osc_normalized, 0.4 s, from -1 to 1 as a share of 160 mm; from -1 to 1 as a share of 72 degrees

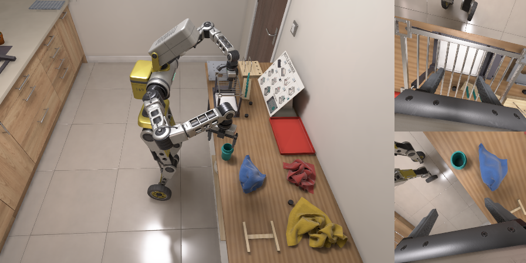R 420 -371 282, 0 0 -100, 97 -23 0, 110. L 438 201 194, 0 0 -100, -16 99 0, 75. Base. Camera 380 -1147 1238, -7 65 -76, 99 14 3

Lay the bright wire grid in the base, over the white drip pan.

[0.000, 0.000, 0.000, 0.000, 0.000, 0.000, -1.00, 0.000, 0.000, -0.056, 0.000, 0.000, 0.000, -0.19, 0.000, 0.000, 0.000]
